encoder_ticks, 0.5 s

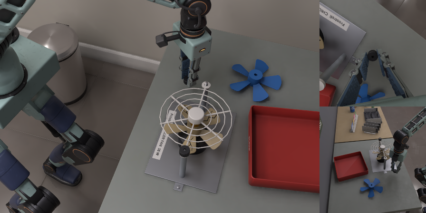R joints -17 32 18 87 -11 63 -24, 499 266 61, 0 0 -100, -88 48 -1, 24. Torso joints 257. Base. Camera 822 -453 1018, -29 50 -82, 86 51 0
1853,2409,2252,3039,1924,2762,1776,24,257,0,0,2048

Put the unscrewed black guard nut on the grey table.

1813,2437,2194,3066,1947,2703,2004,15,257,0,0,2048
